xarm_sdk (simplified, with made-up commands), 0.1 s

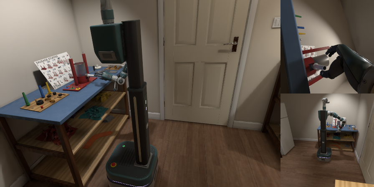R 405 -331 842, 98 -19 -7, 18 67 72, 62, tips 15 8 124, 24 86 125, 6 86 125, -10 40 66, -21 39 60. Base. Camera -451 974 1349, 29 -85 -43, -95 -29 -7
arm.set_servo_cartesian([405.2, -330.7, 842.5, 95.6, 43.8, 83.1])
arm.set_gripper_position(553)
arm.move_thumb(14.5, 8.3, 124.3)
arm.move_index(23.9, 85.8, 125.2)
arm.move_middle(6.2, 85.7, 125.2)
arm.move_ring(-9.8, 40.1, 65.8)
arm.move_little(-21.1, 38.9, 59.8)
base.move(0.0, 0.0, 0.0)

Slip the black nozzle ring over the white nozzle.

arm.set_servo_cartesian([405.3, -310.6, 842.4, 100.9, 32.0, 78.3])
arm.set_gripper_position(568)
arm.move_thumb(14.6, 7.3, 124.3)
arm.move_index(24.0, 86.5, 125.1)
arm.move_middle(6.1, 86.4, 125.2)
arm.move_ring(-9.9, 40.2, 65.0)
arm.move_little(-20.8, 38.8, 59.9)
base.move(0.1, 0.0, 0.0)
